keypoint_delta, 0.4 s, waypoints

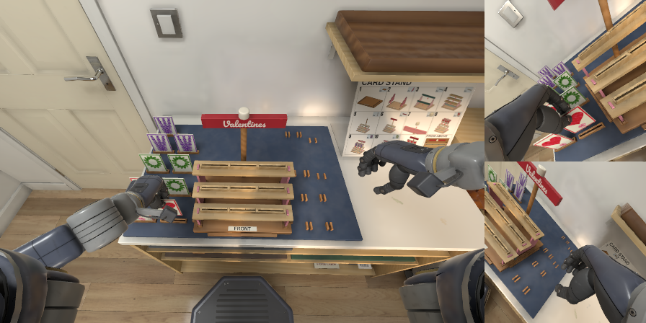R 291 402 236, 0 100 -1, -29 1 96, 32, tips 15 23 124, 21 70 126, 4 70 125, -12 71 122, -27 73 109. L -224 538 248, 0 100 9, -1 9 -100, 0, tips 15 -40 124, 23 -52 126, 6 -52 125, -10 -42 56, -22 -42 51. Base. Head 0 54. Camera 683, 0 81 58, 100 0 0

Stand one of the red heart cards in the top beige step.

R501500501499501494496501503t500501500m500500500l500500500 L508424537501501503501500503t502481492i498511495m499509495r500500501l500500500 B500500500
